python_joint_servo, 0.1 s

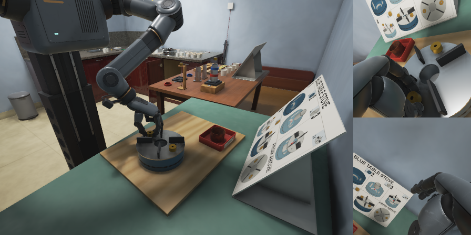R joints 111 35 -66 66 -103 90 -126, 598 69 558, 0 0 -100, 100 0 0, 96, tips 17 -13 122, 29 106 123, 6 107 125, -18 107 121. L joints 78 22 -110 107 49 -92 155, 447 -8 82, 0 1 -100, -75 -66 -1, 15, tips 19 -31 123, 25 -63 124, 6 -61 124, -13 -40 64. Torso joints 779. Camera 823 -386 424, -50 73 -47, 83 56 -1
right.servo_j([1.929, 0.614, -1.150, 1.156, -1.799, 1.568, -2.198])
right.gripper.move(0.096)
right.move_thumb(0.017, -0.013, 0.122)
right.move_index(0.029, 0.106, 0.123)
right.move_middle(0.006, 0.107, 0.125)
right.move_ring(-0.018, 0.107, 0.121)
left.servo_j([1.365, 0.391, -1.916, 1.876, 0.858, -1.601, 2.712])
left.gripper.move(0.015)
left.move_thumb(0.019, -0.031, 0.123)
left.move_index(0.025, -0.063, 0.124)
left.move_middle(0.006, -0.061, 0.124)
left.move_ring(-0.013, -0.040, 0.064)
torso.move(0.779)

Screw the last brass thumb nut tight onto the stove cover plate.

right.servo_j([1.924, 0.612, -1.152, 1.150, -1.801, 1.563, -2.202])
left.servo_j([1.456, 0.499, -2.091, 1.993, 0.564, -1.317, 2.451])
left.gripper.move(0.001)
left.move_thumb(0.019, -0.046, 0.117)
left.move_index(0.024, -0.054, 0.121)
left.move_middle(0.006, -0.054, 0.121)
left.move_ring(-0.013, -0.041, 0.061)
torso.move(0.781)
